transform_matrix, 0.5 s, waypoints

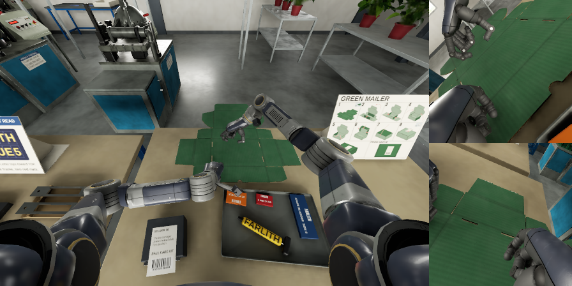R 579 -91 820, -25 1 -97, 18 98 -4, 28, tips 16 17 107, 16 77 108, 6 43 75, -10 40 66, -22 39 60. L 399 -13 782, 7 -3 -100, -96 27 -7, 28, tips 16 -17 107, 16 -77 108, 6 -44 74, -10 -40 66, -21 -39 59. Base. Head 0 50. Camera 112 1 1377, 64 0 -77, 0 -100 0
right matrix: -0.952 0.181 -0.246 0.579 0.185 0.983 0.006 -0.091 0.242 -0.039 -0.969 0.820; gripper: 0.028; thumb: 0.016 0.017 0.107; index: 0.016 0.077 0.108; middle: 0.006 0.043 0.075; ring: -0.010 0.040 0.066; little: -0.022 0.039 0.060
left matrix: -0.271 -0.960 0.069 0.399 -0.963 0.270 -0.026 -0.013 0.006 -0.073 -0.997 0.782; gripper: 0.028; thumb: 0.016 -0.017 0.107; index: 0.016 -0.077 0.108; middle: 0.006 -0.044 0.074; ring: -0.010 -0.040 0.066; little: -0.021 -0.039 0.059
base: 0.000 0.000 0.000
head: 0.001 0.872

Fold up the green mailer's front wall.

right matrix: -0.953 0.182 -0.240 0.580 0.186 0.982 0.006 -0.092 0.237 -0.039 -0.971 0.776; gripper: 0.029; thumb: 0.016 0.017 0.108; index: 0.016 0.077 0.107; ring: -0.010 0.041 0.066; little: -0.021 0.039 0.060
left matrix: -0.271 -0.960 0.067 0.399 -0.963 0.270 -0.020 -0.014 0.001 -0.070 -0.998 0.782; middle: 0.007 -0.044 0.074; ring: -0.010 -0.041 0.066
